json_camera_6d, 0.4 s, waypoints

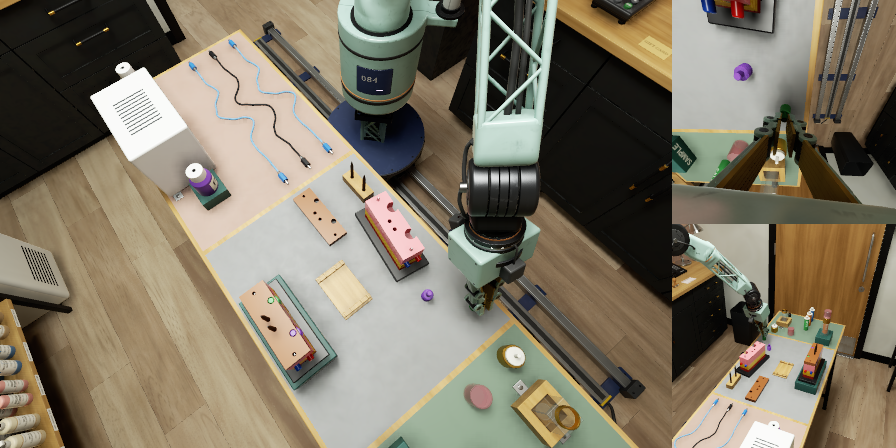R 310 165 732, 23 65 73, 88 -46 13, 10. Base. Camera 815, -6 -37 -93
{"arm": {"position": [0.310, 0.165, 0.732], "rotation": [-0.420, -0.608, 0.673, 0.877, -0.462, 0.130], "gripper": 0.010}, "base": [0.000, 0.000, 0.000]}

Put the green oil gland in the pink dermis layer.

{"arm": {"position": [0.256, 0.034, 0.711], "rotation": [-0.420, -0.609, 0.673, 0.877, -0.462, 0.130], "gripper": 0.000}, "base": [0.000, 0.000, 0.000]}
